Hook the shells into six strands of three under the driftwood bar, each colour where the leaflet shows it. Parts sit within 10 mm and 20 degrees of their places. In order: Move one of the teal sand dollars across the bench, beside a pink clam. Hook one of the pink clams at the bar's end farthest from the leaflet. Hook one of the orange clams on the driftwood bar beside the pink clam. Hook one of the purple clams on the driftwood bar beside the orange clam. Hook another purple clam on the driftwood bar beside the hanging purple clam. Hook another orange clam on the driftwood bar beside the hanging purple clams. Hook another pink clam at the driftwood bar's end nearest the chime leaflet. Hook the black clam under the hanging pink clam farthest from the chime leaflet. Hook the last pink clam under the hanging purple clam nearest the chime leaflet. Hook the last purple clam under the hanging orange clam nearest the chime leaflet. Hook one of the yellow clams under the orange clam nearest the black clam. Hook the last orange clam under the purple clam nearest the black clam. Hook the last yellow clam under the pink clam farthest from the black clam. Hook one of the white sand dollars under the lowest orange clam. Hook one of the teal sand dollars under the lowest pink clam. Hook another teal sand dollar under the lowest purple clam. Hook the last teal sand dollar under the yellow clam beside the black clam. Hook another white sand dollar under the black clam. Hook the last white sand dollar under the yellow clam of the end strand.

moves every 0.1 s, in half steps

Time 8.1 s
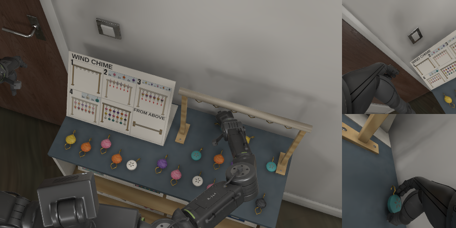C564 R554920445523597511460500592048t513509604i520569605m505570605r492534556l482532550e555836358 L383805430500600500485500401081t513510603i518411604m503410605r489410602l476412586e334774348

R499512497t500513500i500488500m500488500
R499508497t500502500i500498500m500497500r500500499
R500508496499500497500t500504499i500498499m500499498
Rt501510498i500495499m500496498r500500497l501501498
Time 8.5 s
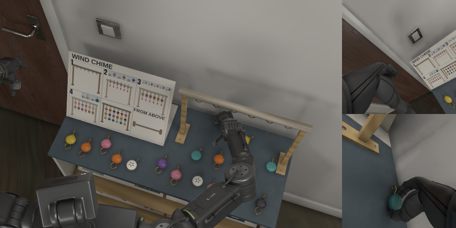C564 R554920445523597511461499592036t512515604i520564605m505563606r492534555l482532550e554837358 L383805430500600500485500401081t513510603i518411604m503410605r489410602l476412586e334774348

Rt501514497i500493499m500494498
hold
R502496495t501513497i500491499m500492498r500500498l500500498
R502484490m500491498r500500498
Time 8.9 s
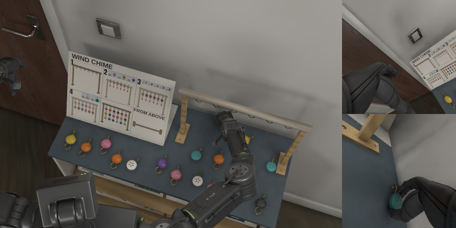C564 R554920445524596511461499592033t513518604i520564605m505563605r492534553l482533547e554836358 L383805430500600500485500401081t513510603i518411604m503410605r489410602l476412586e334774349

R500468471498506499500t501512498r500500498l500500498e525462478
R496458444497514501500t501511498i499493499m500493498r500500498l500500498e543452453
R493458407497522501500t500510499i499495500m500495499r500500498
R490466380500528500500t501512498m500494499r500500498l500501498
